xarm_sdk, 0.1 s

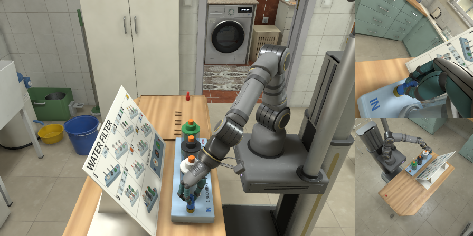R 380 372 81, 4 4 -100, 88 48 5, 5, tips 13 31 105, 21 49 105, 5 49 105. Base. Camera 408 883 684, 2 -84 -55, -100 -2 0
arm.set_servo_cartesian([380.3, 372.0, 80.9, 176.9, -0.7, 118.7])
arm.set_gripper_position(58)
arm.move_thumb(13.2, 30.8, 104.6)
arm.move_index(21.0, 49.1, 105.3)
arm.move_middle(5.2, 48.8, 105.2)
base.move(0.0, 0.0, 0.0)

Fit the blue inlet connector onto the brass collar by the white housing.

arm.set_servo_cartesian([380.3, 372.1, 88.3, 176.9, -0.6, 117.7])
arm.set_gripper_position(80)
arm.move_thumb(13.2, 29.8, 104.6)
arm.move_index(20.0, 51.1, 105.3)
arm.move_middle(5.2, 50.8, 105.2)
base.move(0.0, -0.1, 0.0)
